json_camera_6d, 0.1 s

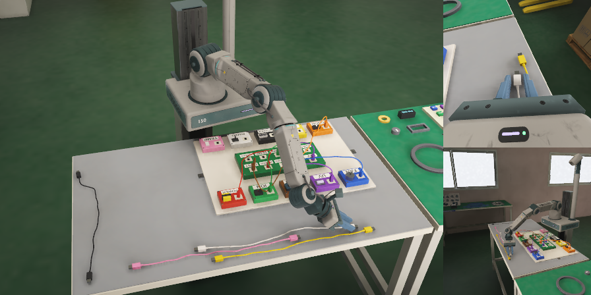R 438 262 1639, 79 47 40, 3 62 -79, 26. Base. Camera 1241, 0 -79 -62
{"arm": {"position": [0.438, 0.262, 1.639], "rotation": [0.614, -0.633, -0.472, 0.034, 0.618, -0.785], "gripper": 0.026}, "base": [0.000, 0.000, 0.000]}

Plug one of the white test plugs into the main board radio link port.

{"arm": {"position": [0.438, 0.266, 1.642], "rotation": [0.608, -0.634, -0.478, 0.026, 0.618, -0.786], "gripper": 0.026}, "base": [0.000, 0.000, 0.000]}
